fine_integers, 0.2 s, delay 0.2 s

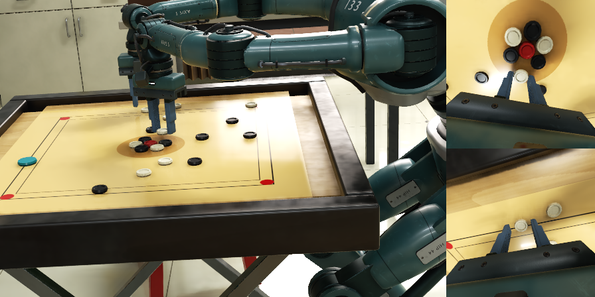R 590 -270 26, 0 0 -100, -100 1 0, 42. L 525 -49 26, 0 0 -100, 87 -50 0, 30. Base. Camera 330 1510 527, 4 -94 -34, -100 -2 -7
58965,-26967,2638,-22103,22228,2,4214,52495,-4899,2614,-27196,-15672,52,3015,0,0,0

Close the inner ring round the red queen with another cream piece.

58963,-26926,2648,-22096,22226,7,4214,52905,-4256,1544,-27210,-15674,-21,2915,-3,0,0
